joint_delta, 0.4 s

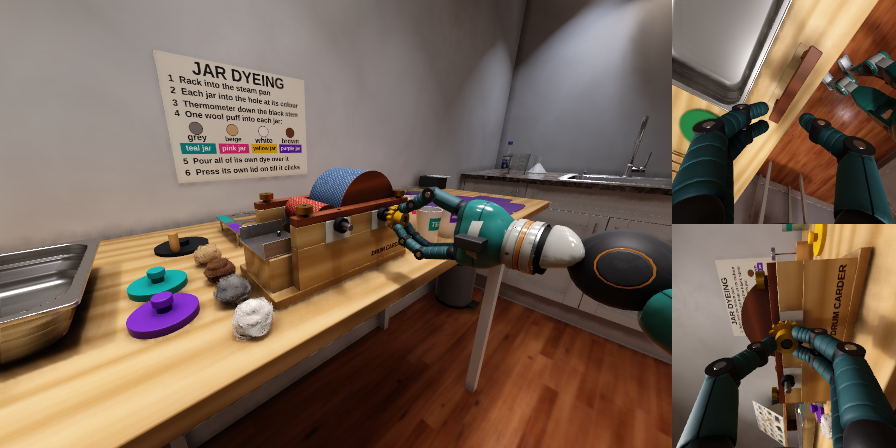R joints 2 23 6 121 -133 27 -19, 510 -279 974, 96 29 -2, -2 -1 -100, 15, tips 0 -15 145, 12 17 146, -12 17 146. L joints 88 93 -65 119 -74 91 -86, 376 327 1061, 3 1 -100, -70 -71 -3, 33, tips 0 26 145, 12 -25 147, -12 -25 147. Torso joints 482. Base. Head -21 17. Camera 195 -33 1083, 89 -34 -30, -36 -93 0

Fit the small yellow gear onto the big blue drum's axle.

R531489495475487507499485t500513495i500488496m500490496 L500500500500500500500501t500500500i500500500m500499500
